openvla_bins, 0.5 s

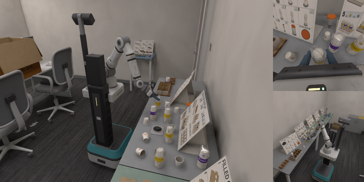R 192 62 1506, 78 55 31, 6 43 -90, 50. Base. Camera 1606, -1 -90 -43

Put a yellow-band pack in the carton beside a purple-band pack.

131 73 122 128 121 125 97 128 128 128
